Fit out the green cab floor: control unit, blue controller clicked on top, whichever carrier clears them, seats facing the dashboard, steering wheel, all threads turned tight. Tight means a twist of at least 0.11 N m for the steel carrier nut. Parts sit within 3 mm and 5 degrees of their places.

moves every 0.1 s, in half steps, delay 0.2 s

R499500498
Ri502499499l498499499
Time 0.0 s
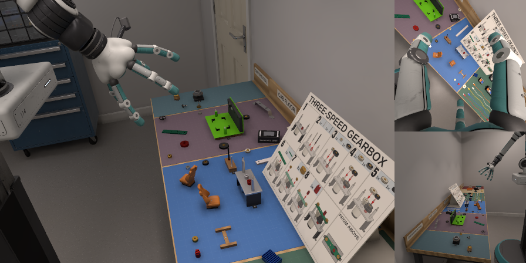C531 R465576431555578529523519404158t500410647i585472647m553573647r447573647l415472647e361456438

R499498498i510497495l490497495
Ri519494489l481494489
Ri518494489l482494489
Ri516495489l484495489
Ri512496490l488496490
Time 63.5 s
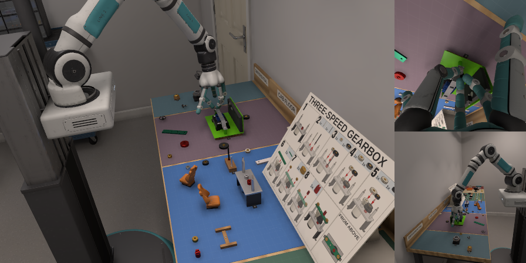C531 R505659566508598483599490488011t500486647i608465633m508511646r492511646l387463629e446520537

R499498498492394518500i502499498
R499500496493404516500t500503500i504499497m499499500r501499500
R499508496495442508500t500505500m498497500r503496500
R497516499498490501500t500505500
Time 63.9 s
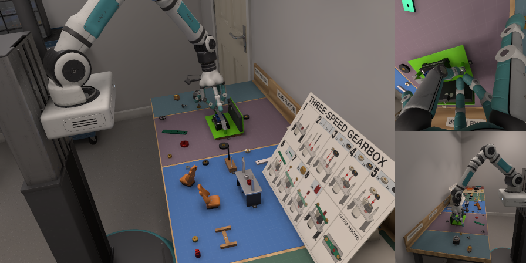C531 R505660566508598483573505568011t500487647i609464632m508511646r492511646l387463629e446520537

R497512499503546492500t500506500r503496500
R499508496508588486500t500505500m501501501r504495501
R499510496511606483500t500501499m499499499r504495500
R499512498510608481500t500504496i497501502m496496497r504495495l501501501
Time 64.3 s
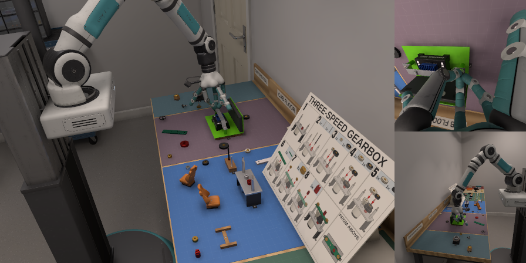C531 R504660566508598482588501548004t500493647i613463629m507509647r493508648l387463629e446521537

R499512498510608481500i495502504l503501503
R499510498510608481500t500505497i494502505r504496495l504501503
R501510497509608479500t500506497m497495497r505497496l503501503
R503510497509608479500t500506497i496501503m497494497r506496496l503501502
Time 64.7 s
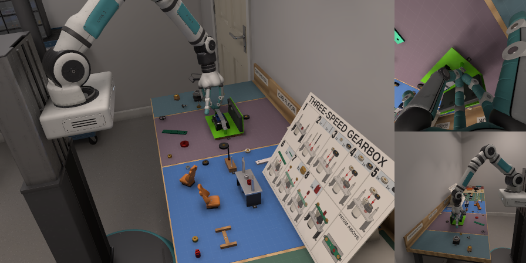C531 R504661566508598483598489481002t500493645i609465632m506509646r493506646l390464632e446521537

R503510497510608481500t500507496i495501504m496493496r506495495l505502504
R505508496512608480500i495502504r507494495
R504508494509608479500t500508496i495502504m495492495l506502504
R504508494509608479500t500509495i494502504r508492494l506502504
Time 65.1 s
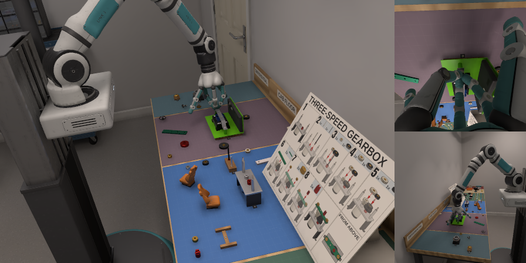C531 R504661566508598483553481417002t500494645i604466636m506509646r493506646l394466635e446521537

R502510495508604482500t500510494i494502504m494492494l506502504
R502510495506568487500i494502503m493491493r509491493l506502504
R502510495502528495500t500511493i495502503m493491493l506502503
Rt500512492i496501502m492490492r510490492l505502503
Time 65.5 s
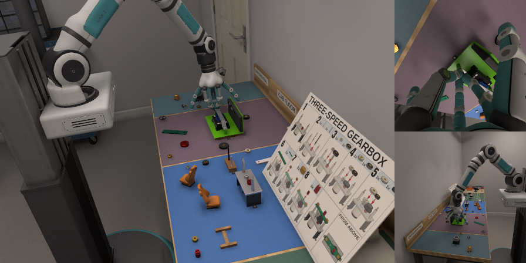C531 R504661566508598483481485403002t500494645i598468640m506508646r493506646l401468640e446521537

Rt500513491i496501502l505501502
Rm491489492r510489491l503501502
R502502495t500509494i502499499m493492494r508492494l498499499
R502492495499496498500t500501498i511496493m498498498r503499498l487496492
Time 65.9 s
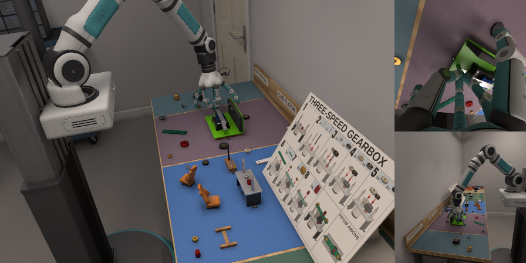C531 R504661566508598483476485404001t500493645i592470643m506507646r493506646l408470643e446521537

R502490495498462505500t500494501i517495489m501503500r500504500l482494488
R502492495494420513500t500493501i515495489m502504501r500506500l483495487
R499496496491400516500t500493502i512496491r500505501
R497498499491396516500t500497501m501502501l496499496
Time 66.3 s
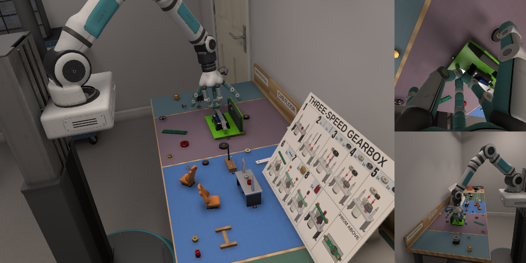C531 R505660566508598483505483402006t500489646i606465635m507509646r492508646l391465633e446521536

R497498499492394518500l496499496
R499498498490394519500l496498496
R499498498490394519500
R499500498492394518500
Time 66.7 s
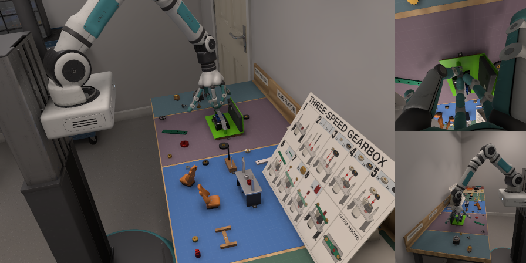C531 R505659566508598483581483444011t500486647i613463629m508510647r492511647l390464632e446521537

R499498496492394518500l497499497
R499498496492396518500
R497498499490396519500
R497498499489394517500
